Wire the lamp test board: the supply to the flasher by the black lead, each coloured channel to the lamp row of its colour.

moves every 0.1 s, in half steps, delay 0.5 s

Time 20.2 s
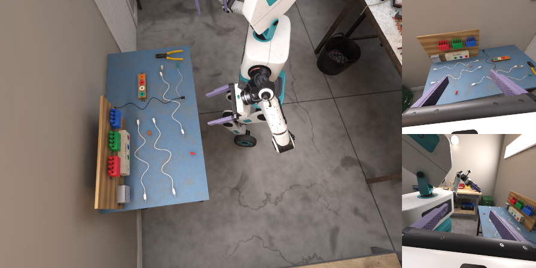C570 R509696490516515402402510485128e541747571 L500711357417556501496494600128e588732323

hold
B500500502
B500500507
B500500514
B500500522
B500500529
L502500499 B500500535
R499500498 B500500541
B500500548
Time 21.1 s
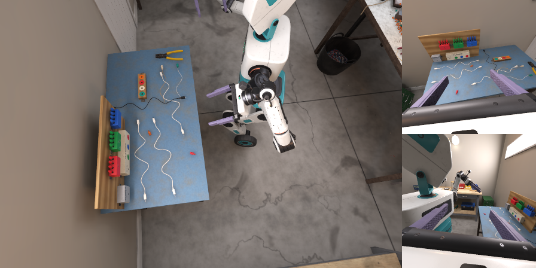C570 R509696489518515403402510483128e538747569 L503711355417556499494494600128e591732323

B500500554
B500500559
L502500499 B500500563
B500500567
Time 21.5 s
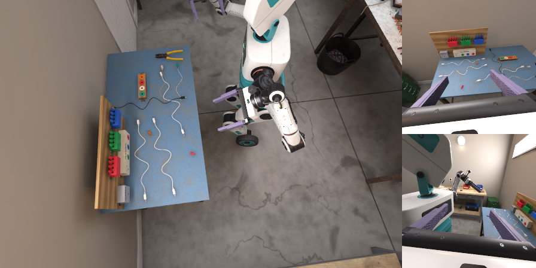C570 R505696480528515405404510473128e526747563 L513711347418556490484494598128e605733324

B500500572
B500500575
B500500578
B500500580
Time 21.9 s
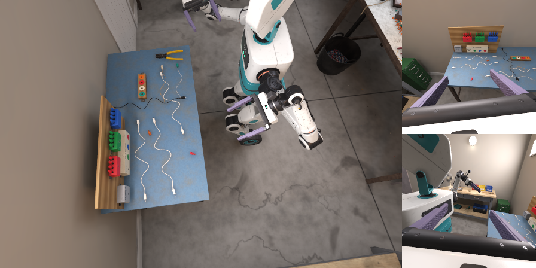C570 R502696464545515412411510456128e508747550 L534711335421556476466494594128e628733330

R502500499 B500500581
R502500499500500500500 B500500582
B500500582
B500500582
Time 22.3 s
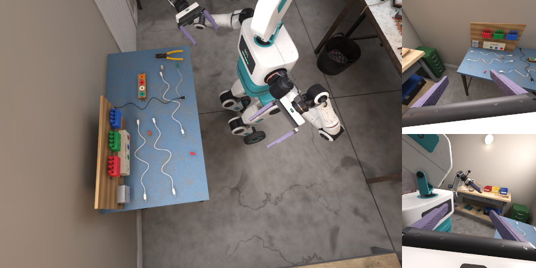C570 R501696444564515424423510437128e487747529 L562711325429556458446494584128e655733342

B500500581
B500500579
B500500577
B500500574
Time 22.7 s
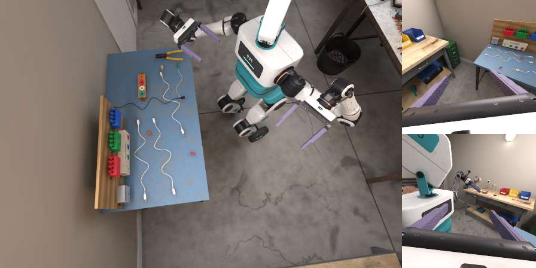C570 R507696422581515443441510420128e471747501 L595711323441556442427494568128e681733362

B500500571
B500500567
B500500562
B500500557
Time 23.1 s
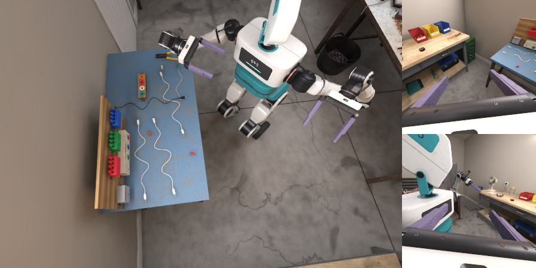C570 R517696403592515465463510408128e463747471 L627711328457556429412494548128e700733387

R498500501 B500500552
B500500546
L499500498 B500500540
B500500534
